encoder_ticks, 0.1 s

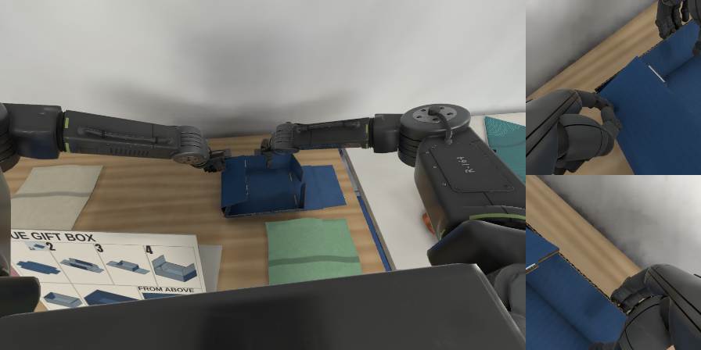R joints 77 29 -109 89 46 -46 79, 555 -62 69, -11 12 -99, 99 14 -10, 36, tips 13 15 105, 18 63 106, 3 64 106, -10 64 102, -23 66 92. L joints 96 34 -125 109 63 -49 92, 469 91 113, -32 -15 -93, -95 0 33, 0, tips 27 -66 79, 23 -94 101, 5 -34 54, -8 -31 49, -19 -31 46. Torso joints 771. Base. Head -6 57. Camera 123 -7 647, 54 -5 -84, -10 -99 0
2928,2377,806,3066,2571,1530,2943,36,13,15,105,18,63,106,3,64,106,-10,64,102,-23,66,92,3140,2434,629,3286,2767,1492,3095,0,27,-66,79,23,-94,101,5,-34,54,-8,-31,49,-19,-31,46,771,0,0,2048,1982,2700

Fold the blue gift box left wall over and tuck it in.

2944,2370,812,3045,2608,1532,2912,36,12,15,105,18,63,106,3,64,106,-10,64,102,-23,66,92,3138,2431,628,3280,2777,1492,3088,0,27,-66,80,23,-94,101,5,-34,54,-8,-31,49,-19,-31,46,771,0,0,2048,1983,2700
